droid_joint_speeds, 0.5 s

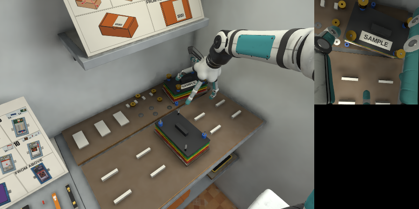R joints 24 6 106 9 44 105, 590 -206 149, 41 -6 -91, -65 -72 -25, 152, tips 0 -84 147, 110 -36 132, 49 68 147, -50 68 147, -108 -35 133. Torso joints 534. Base. Camera 186 309 648, 57 -42 -70, -60 -80 -1

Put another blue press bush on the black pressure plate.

[0.00, 0.10, -0.07, -0.01, -0.07, 0.89, 0.04, 0.000, 0.000, 0.000, 0.000, 0.000, 0.000, 0.000, 0.000, 0.000, 0.000, 0.000, 0.000, 0.000, 0.000, 0.000, 0.000, 0.000, 0.000, 0.000]
